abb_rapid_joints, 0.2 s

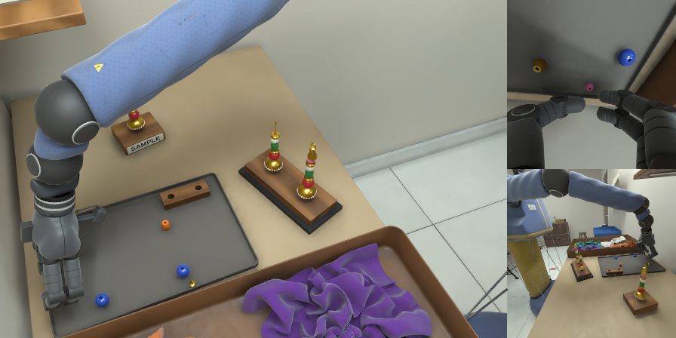R joints 90 18 -113 51 -48 19 17, 1096 -125 40, 24 30 -92, -44 88 17, 17, tips 0 -20 158, 15 19 160, -15 19 160. Torso joints 706. Base. Camera 807 323 820, -9 -66 -75, -99 13 1
MoveAbsJ [90.0,18.4,-113.4,51.2,-48.2,19.0,16.8], vmax, fine, tool0;
g_MoveTo 17.0;
Set_thumb [0.0,-20.5,158.5];
Set_index [15.2,19.0,160.1];
Set_middle [-15.2,19.1,160.4];
Set_torso [705.8];
Set_base [0.0,0.0,0.0];

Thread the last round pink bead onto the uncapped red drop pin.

MoveAbsJ [89.3,18.0,-114.2,50.5,-47.0,19.1,17.1], vmax, fine, tool0;
g_MoveTo 16.7;
Set_thumb [0.0,-20.2,158.8];
Set_index [15.2,18.9,160.4];
Set_middle [-15.2,19.0,160.7];
